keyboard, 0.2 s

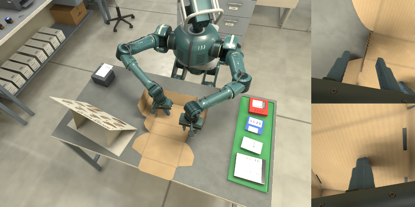R -21 1044 626, 30 95 -11, -89 32 32, 0. L 94 959 465, 0 100 1, -94 0 33, 50. Base. Camera 1059, -8 83 56, 100 9 0

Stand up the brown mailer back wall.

L> d1 f24
